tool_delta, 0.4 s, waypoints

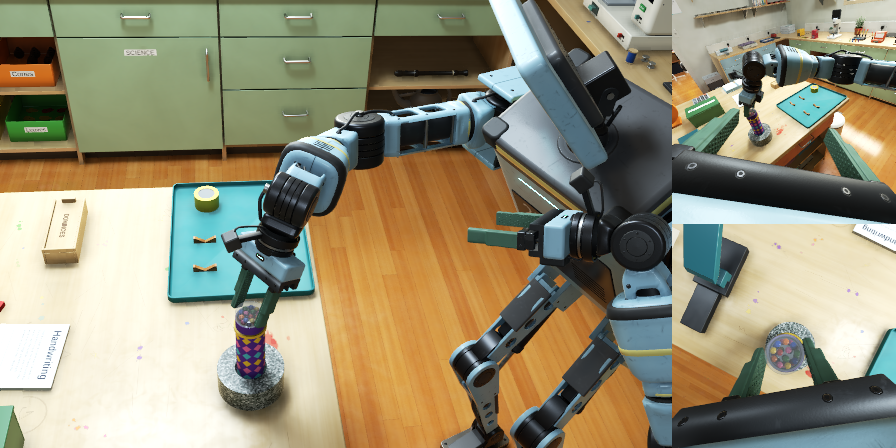R -85 892 819, -29 91 -29, -72 -1 70, 48. L 274 682 814, -83 32 45, 55 35 76, 110. Camera 1091, 4 65 76, 100 -6 0

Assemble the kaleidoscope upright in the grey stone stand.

R500500501500500500526 L500500500
